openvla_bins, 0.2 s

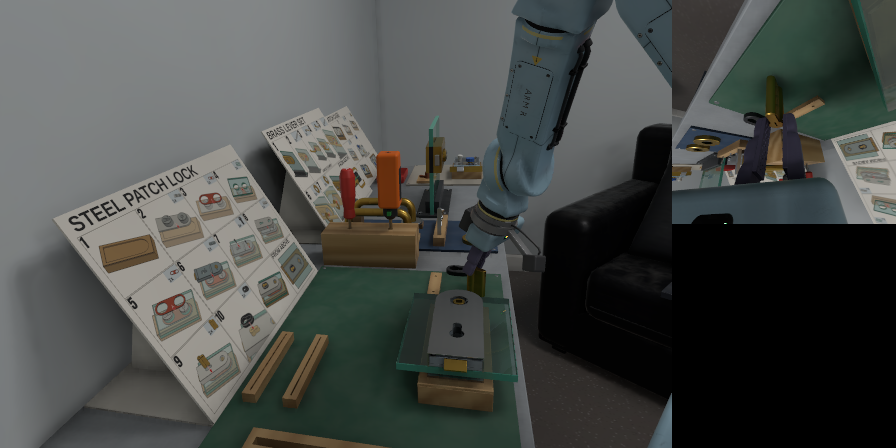R 226 70 780, -18 79 58, -74 28 -61, 16. Base. Camera 403, -8 -94 -34

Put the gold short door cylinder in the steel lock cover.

126 120 121 126 121 123 0 128 128 128
